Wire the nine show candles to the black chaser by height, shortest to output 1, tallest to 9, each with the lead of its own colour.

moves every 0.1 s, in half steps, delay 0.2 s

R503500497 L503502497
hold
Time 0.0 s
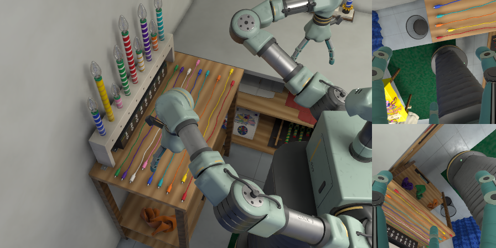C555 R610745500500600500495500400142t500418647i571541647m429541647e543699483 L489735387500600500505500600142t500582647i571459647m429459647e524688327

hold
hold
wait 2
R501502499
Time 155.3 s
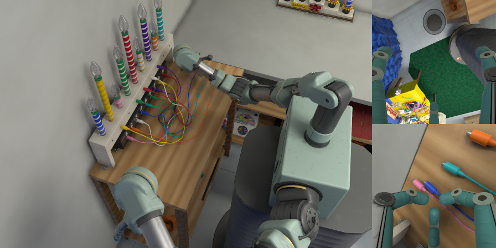C555 R505817553522584550465554424020t500482633i516509633m485509633e551792494 L470735333500600500528500596142t500582647i571459647m429459647e506695276

R518546523
R506536513
R497524508t500505500i496498500m504498500
Rt500506500i495497500
R499510502m503498501
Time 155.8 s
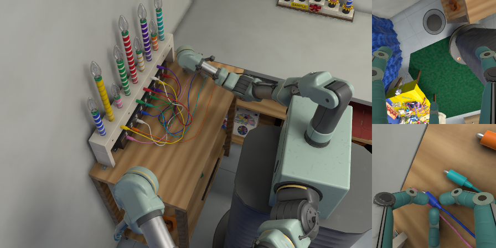C555 R508824558523584549466554423020t500482633i516509633m485509633e556792498 L470735333500600500528500596142t500582647i571459647m429459647e506695276

R502512501t500499500i495497500m503498501
Ri495497499m499500500
Rt500502499i495497497m503498498
Rt500505498i495498495m504498497
Ri496498496
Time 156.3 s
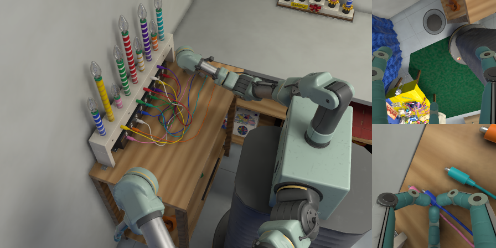C555 R507824558523584550466555424011t500485632i511506634m489506632e555791498 L470735333500600500528500596142t500582647i571459647m429459647e506695276

hold
Rt500502500
hold
hold
hold
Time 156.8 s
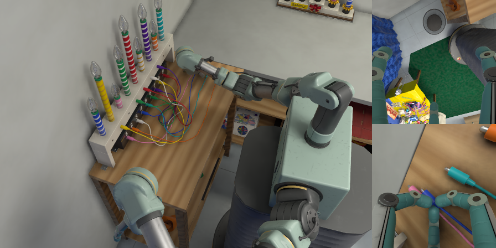C555 R507825558523584550466555424008t500488630i510505632m489506631e555791499 L470736333500600500528500596142t500582647i571459647m429459647e506695276

R503510499e508492514
Re515482526
Re522472537
Re522466540
Re523462543
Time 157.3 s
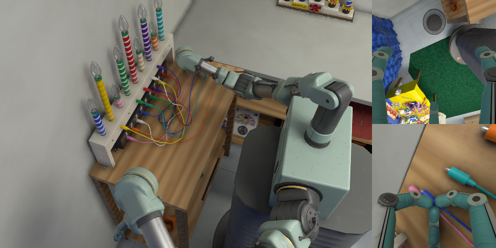C555 R507825558523584550466555424007t500488629i510505632m490506631e556790500 L470736333500600500528500596142t500582647i571459647m429459647e506695276

Re520460543
Re518458542
Re515454540
Re513452536
Re509450534
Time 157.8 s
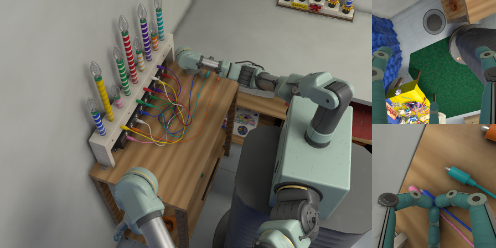C555 R507825558523583550466555424007t500488629i510505632m490506631e561783508 L470736333500600500528500596142t500582647i571459647m429459647e506695276

Re506450532
Re505450529
Re502450527
Re500450523
Re498448522
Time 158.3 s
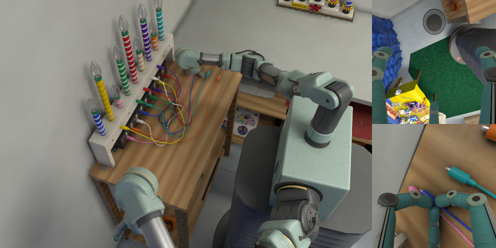C555 R507825558523583550466555424007t500488629i510505632m490506631e563774515 L470735333500600500528500596142t500582647i571459647m429459647e506695276

Re495452518
Re492452516
Re491454514
Re488454511
Re489452510
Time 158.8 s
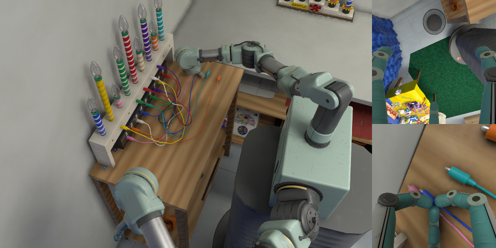C555 R507825558523584550466555424007t500489629i510505632m490506631e563764519 L470736333500600500528500596142t500582647i571459647m429459647e506695276

Re486454508
Re482456505
Re483458504
R506496499
R507482497500496500500
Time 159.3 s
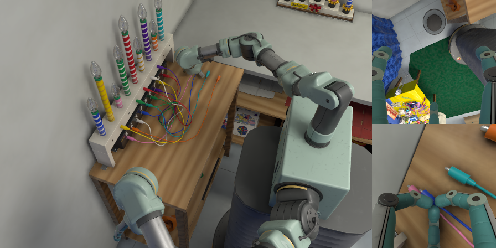C555 R507825558523584550466555424006t500489629i510505632m490506631e561755521 L470735333500600500528500596142t500582647i571459647m429459647e506695276

R510454485502482501500
R509426468504462500500t500501501i496498497m504498498
R506404435506448499500t500502500i495498497m505497497
R496396401507438497500t500503499i494497496m506497497e547444523
R482402371507440497500t500503499i493497496m506497496
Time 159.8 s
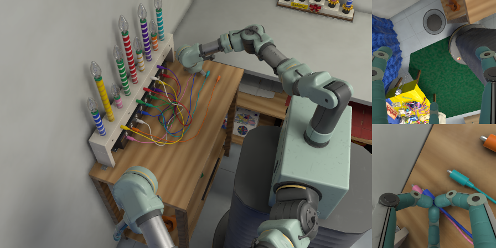C555 R508820557519583552471555422006t500489630i509504632m490505631e564748524 L469735334500600500528500596142t500582647i571459647m429459647e506695276

R471414352507444500500t500503499i492497495m507497496
R460428342506450499500t500503499i491497495m508497495
R452438340504454500500t500504498i490497494m509496494
R444448337504458500500t500504498i489496493m510496493
R440454337504462500500t500504498m511496493e395462457
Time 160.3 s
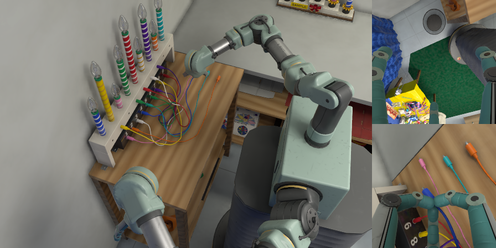C555 R504801534498581559503559419003t500492630i509503632m490504631e568739527 L470735333500600500528500596142t500582647i571459647m429459647e506695276

R435462336504464500500t500504498e384458444
R431466339504464500500
R429472339504464500500t500504498i488495492m511495492
R426476340503464502500
R422478342503464502500
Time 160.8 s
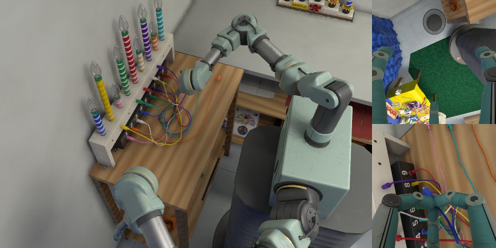C555 R491792503482579559524562425002t500493630i509503632m491504632e549732519 L470735333500600500528500596142t500582647i571459647m429459647e506695276

R418482342503464502500
R414486344503464502500e401504398
R411490345503462502500
R406494349502460504500
R403500354502456504500
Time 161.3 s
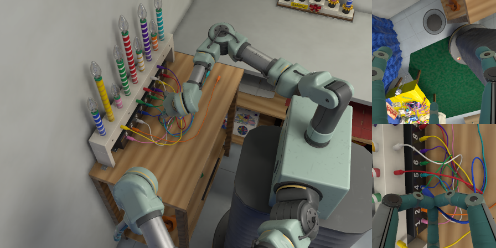C555 R475788472467577555540564434002t500493630i509503633m491503632e527728500 L470735333500600500528500596142t500582647i571459647m429459647e506695276

R396506361503450507500
R389514369503444507500e460590418
R389522395503438507500e480602445
R397528428503434507500
R413528466505444508500
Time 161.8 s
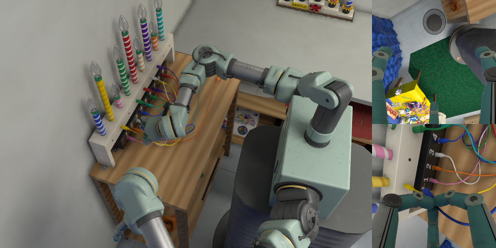C555 R454788444451575544556566450002t500493630i509503633m491503632e513736481 L470736333500600500528500596142t500582647i571459647m429459647e506694276

R429524493503462507500
R455516505501478506500
hold
R492504505
hold
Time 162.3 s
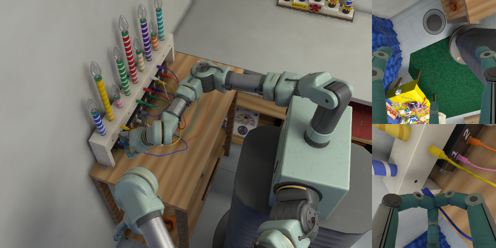C555 R437792434437573527567568472002t500493630i508503633m491503632e513749477 L470735333500600500528500596142t500582647i571459647m429459647e506695276

hold
hold
hold
hold
R503502502
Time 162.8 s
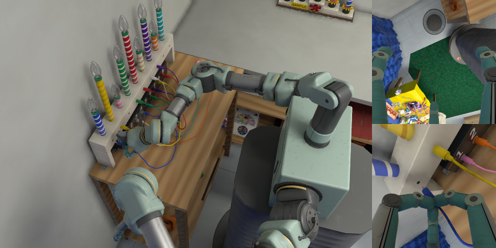C555 R436793434436572526567569473002t500493630i508503633m491503632e513750477 L470736333500600500528500596142t500582647i571459647m429459647e506695276

hold
R504502505
hold
hold
hold
hold
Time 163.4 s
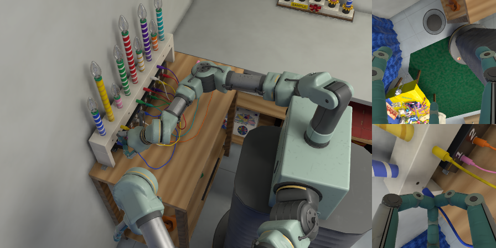C555 R436793435436572526567569473002t500493630i508503633m491503632e513750478 L470736333500600500528500596142t500582647i571459647m429459647e506695276

R496500502505502510500
R491500504507502519500
R485502505507502519500
R481500507
R478500512503500507500
R477500514
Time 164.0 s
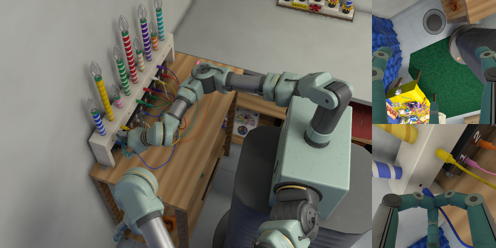C555 R434793435431567529561575474002t500493630i508503633m491503632e513751477 L470736333500600500528500596142t500582647i571459647m429459647e506695276

R476500516
R475498517
R477498518
hold
hold
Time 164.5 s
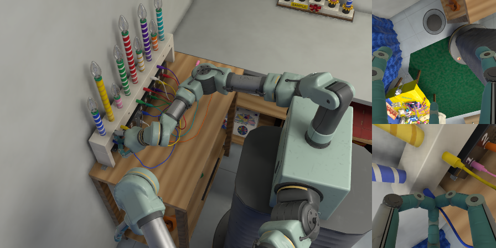C555 R431793437430565529561576475002t500494629i508505633m491505633e513751477 L470735333500600500528500596142t500582647i571459647m429459647e506695276

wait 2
R497500505i490494493m510494493
R504500500t500496502i496498497m504498497
R508500498t500490503i504502499m497502499
R513496499t500489503i507504500m494504500
R527486503498506499500t500489504i507505501m494504501
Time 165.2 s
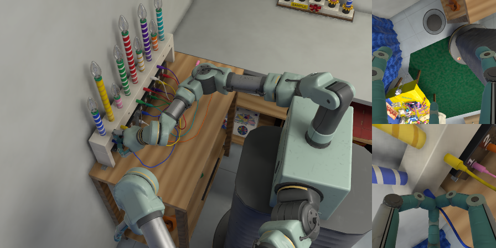C555 R430792437430565529561576475002t500494629i508505632m491505632e513751477 L470735333500600500528500596142t500582647i571459647m429459647e506695276

R545476512499516497500t500495502i505503501
R569470544496534495500i502501501
R589472577495550492500t500501500
R596480610494558491500
R599490628494558491500
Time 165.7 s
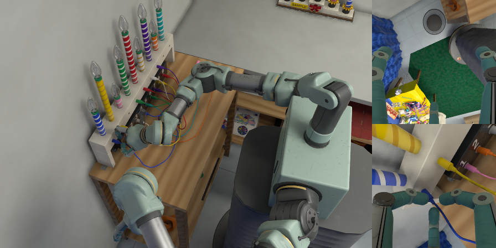C555 R436790439433566533559575471020t500482633i515509632m485509633e513750478 L470736333500600500528500596142t500582647i571459647m429459647e506695276

R596500641494554491500
R594506647494550494500
R590512649494548494500
R588516650494546494500
R586518649494544494500
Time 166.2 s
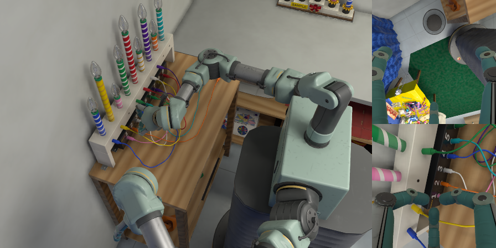C555 R454788462452571551548570448020t500483633i516509633m485509633e520745491 L470736333500600500528500596142t500582647i571459647m429459647e506695276

R585522650493542496500
R582524651493540496500
R582528651493540496500
R580530650494540498500
R578532651494540498500
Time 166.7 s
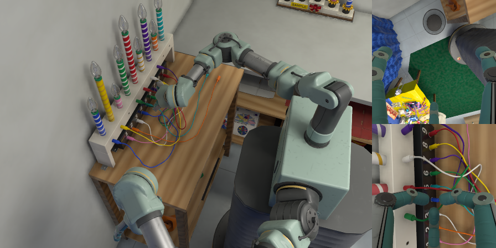C555 R471791492470575560533567433020t500483633i516509633m485509633e535742508 L470735333500600500528500596142t500582647i571459647m429459647e506695276

R577534652494540498500
R575538651494540498500
R575542651494542498500
R573544650493544500500
R572550649491548499500
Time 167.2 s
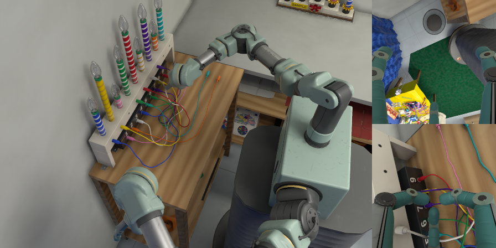C555 R486797521488578562515563424020t500483633i516509633m484509633e553744520 L470735333500600500528500596142t500582647i571459647m429459647e506695276

R571556646490550501500
R565564638490556501500
R559570624489560503500
R543566593492552502500
R528554558493540503500
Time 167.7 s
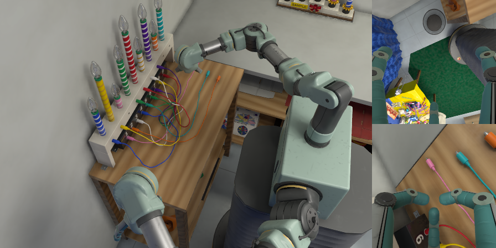C555 R500807549508582557489558419020t500483633i516509633m484509633e564747524 L470735333500600500528500596142t500582647i571459647m429459647e506695276

R515536528
hold
R505508503502504501500
hold
hold
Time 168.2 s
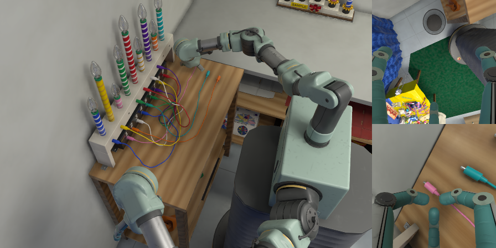C555 R505817562520584550468554422020t500483633i516509633m484509633e561751523 L470735333500600500528500596142t500582647i571459647m429459647e506695276

R501500498
R502502501
R505516515500498500500
R510532530
R511544531
R509548523500498500500t500504500i496498500m504498500
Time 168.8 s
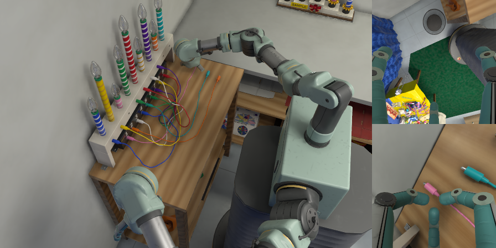C555 R506818562521584551468555423020t500483633i516509633m484509633e561751523 L470735333500600500528500596142t500582647i571459647m429459647e506695276

R507538511500498500500t500505500i495497500
Rt500505500m504497500
Rt500502500i495497500m505497500
Rt500499501i499500500
Rt500499500i499499499m501500500
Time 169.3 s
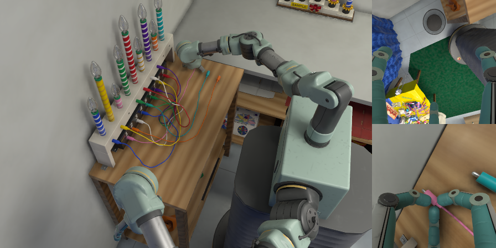C555 R507824567520584551469555422012t500486632i512507633m488507633e561755522 L470735333500600500528500596142t500582647i571459647m429459647e506695276

Rt500503498i495497496m504498496
R503510499i494497496m504498496
hold
hold
R504494498500498500500
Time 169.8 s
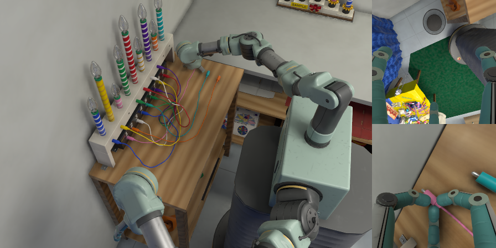C555 R507825567520584551469555422011t500485632i512507633m489506633e561755521 L470736333500600500528500596142t500582647i571459647m429459647e506695276

R508474495500494500500
R512444481503476499500
R516414463504458500500m504498497
R513396428506442499500t500501500m505498497
R506390393507436500500i496498497m506497496
